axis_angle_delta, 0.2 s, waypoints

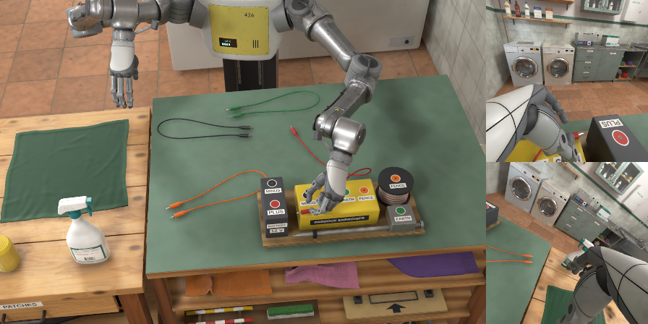R 662 -236 296, 0 0 -100, 100 0 0, 104, tips 9 -10 133, 25 112 135, 7 113 135, -11 113 131. L 899 307 117, 19 -58 -79, -95 -32 0, 9, tips 17 -33 122, 18 -70 124, 7 -47 80, -11 -43 71. Base. Camera 1938 322 1459, -66 -12 -74, -14 99 -4

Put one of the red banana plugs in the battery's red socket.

right position: -0.1 0.0 0.1; rotation: 0.25 -0.93 0.26 0.1
left position: 0.1 -0.3 -2.6; rotation: -0.21 -0.35 -0.91 0.4; gripper: 1.0; thumb: 0.0 0.0 0.0; index: 0.0 0.0 0.0; middle: 0.0 0.0 0.0; ring: 0.0 0.0 0.0
base: 0.0 0.0 0.0
